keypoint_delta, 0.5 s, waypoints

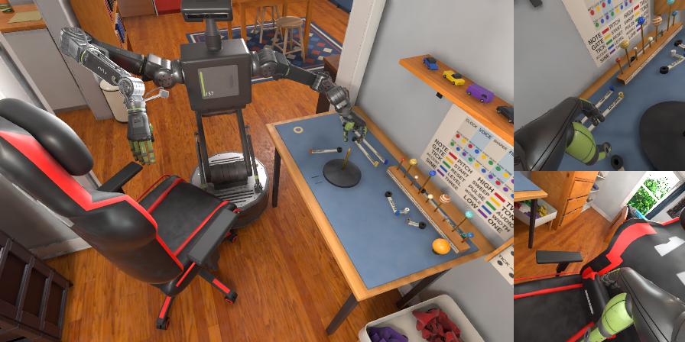R -386 695 737, 0 100 0, 21 0 -98, 96, tips 15 -12 123, 21 106 124, 4 106 125, -13 107 122, -28 104 102. L 420 818 932, -2 98 -18, -100 -1 2, 38, tips 15 -21 124, 24 -73 125, 6 -74 125, -10 -40 66, -21 -39 59. Base. Camera 1604, 0 74 67, 100 1 0

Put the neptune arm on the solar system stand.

R500499501500501499500500499t500500500 L543505637528509520535493533t500500500m500501500r500500499l500500500 B500500500
